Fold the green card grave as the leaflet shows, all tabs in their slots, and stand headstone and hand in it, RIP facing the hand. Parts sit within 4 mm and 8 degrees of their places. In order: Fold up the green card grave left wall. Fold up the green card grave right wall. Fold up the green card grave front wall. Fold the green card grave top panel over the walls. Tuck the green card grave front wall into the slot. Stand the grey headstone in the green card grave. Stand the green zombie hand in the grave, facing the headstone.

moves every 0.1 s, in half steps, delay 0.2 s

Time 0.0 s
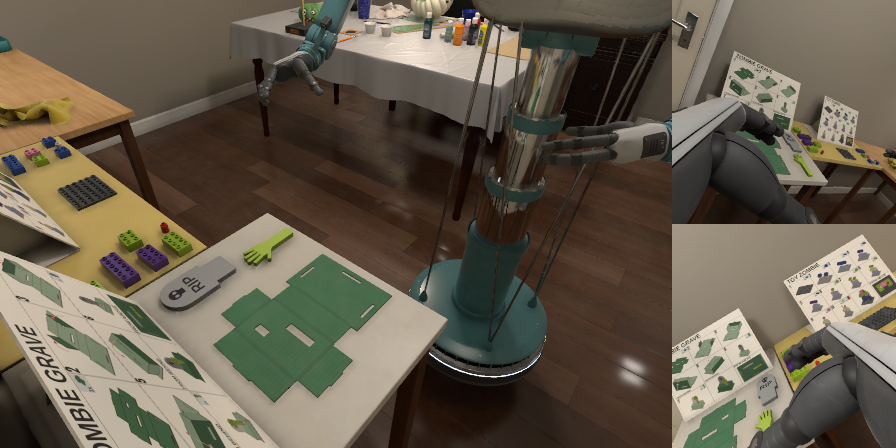C538 R474582470521534408403501478096t515488623i521606624m504606625e523511542 L592578403428529563567508573096t515512623i521394624m504394625e694526416

hold
Lm500502500
Li498500500m500519499
Li496500500m500544485
Li495500500m501555462
Lm502542456
Li498500500m502519468
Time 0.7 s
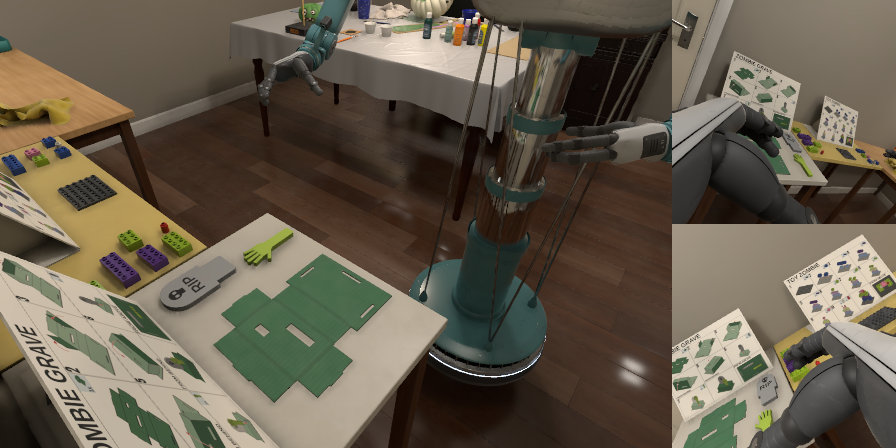C538 R474582470521534408403501478096t515488623i521606624m504606625e523511542 L592578403428529563567508573081t515512623i518394624m504438610e694526416

Lm501505486
Lm500502493
Lm500500495
Rm500498500
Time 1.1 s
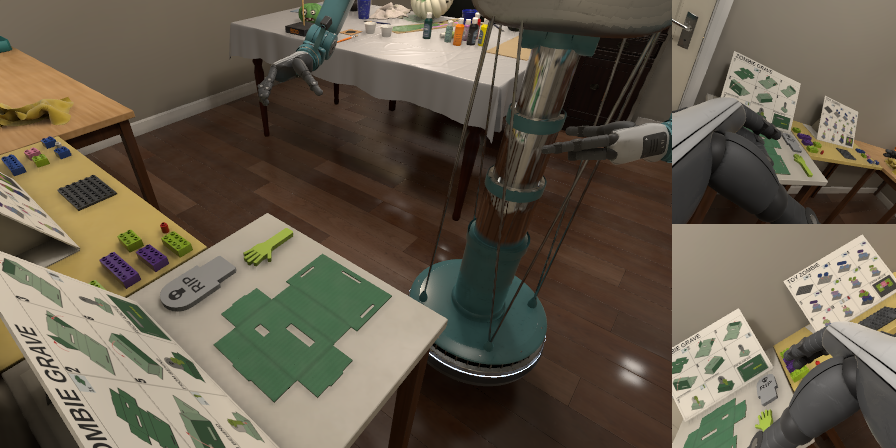C538 R474582470521534408403501478096t515488623i521606624m504606625e523511542 L592578403428529563567508573072t515512623i516395624m506457578e694526416

Ri498500500m500481499
Ri496500500m500456485
Ri495500500m501444462
Rm502458456
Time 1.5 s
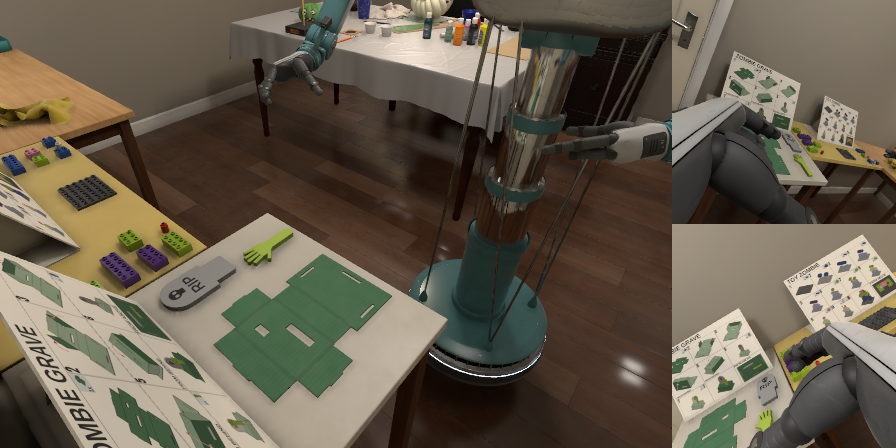C538 R474582470521534408403501478092t515488623i519606624m504585623e523511542 L592578403428529563567508573072t515512623i516395624m506456574e694526416

Ri498500500m502481468
hold
Rm501499493
Rm500500495
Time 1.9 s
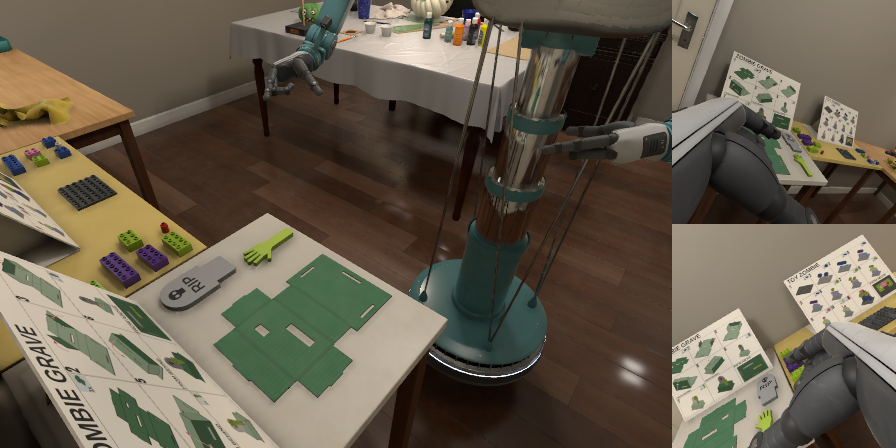C538 R474582470521534408403501478072t515488623i516605624m506544579e523511542 L592578403428529563567508573072t515512623i516395624m506456574e694526416

B504499497
B514495491
B528490482
B541486474
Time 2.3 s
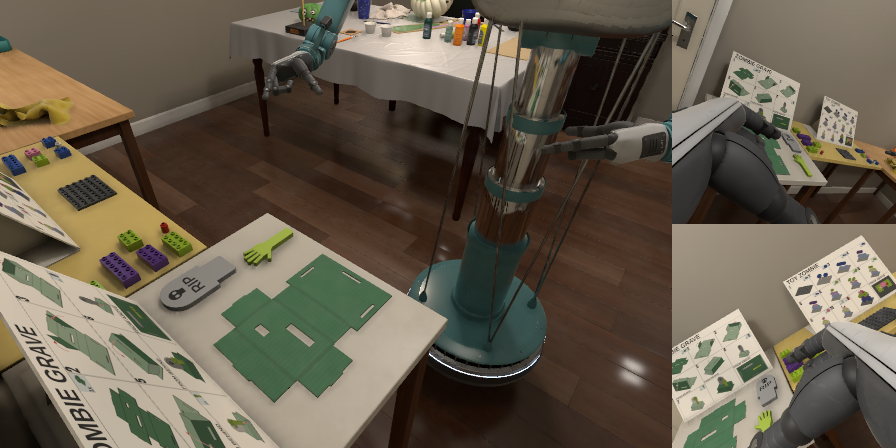C538 R473582470520534408402501479072t515488623i516605624m506544574e522511542 L590578402429529564568509573072t515512623i516395624m506456574e692526413

B550483468
B555481465
B555481464
B551482466
